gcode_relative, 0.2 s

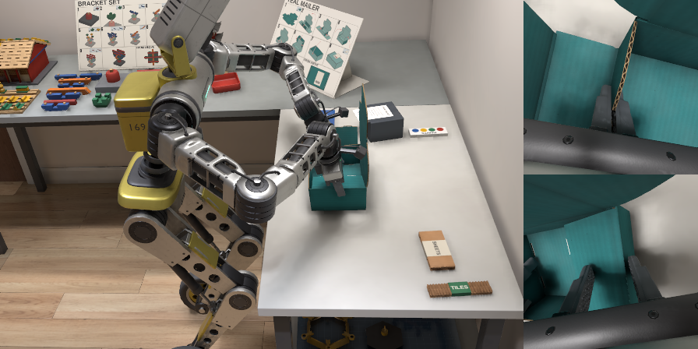R 462 -102 78, 22 27 -94, 7 -96 -26, 45. L 467 104 20, 45 0 -89, 1 -100 0, 2. Base. Camera 422 -1373 1017, -11 81 -58, 99 8 -8

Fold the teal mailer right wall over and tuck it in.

T1 G91 G1 X-0.3 Y1.0 Z-10.3 A-6.7 B-0.8 C-1.8 S40.6
T2 G91 G1 X0.0 Y0.0 Z0.0 A0.0 B0.0 C0.0 S0.2
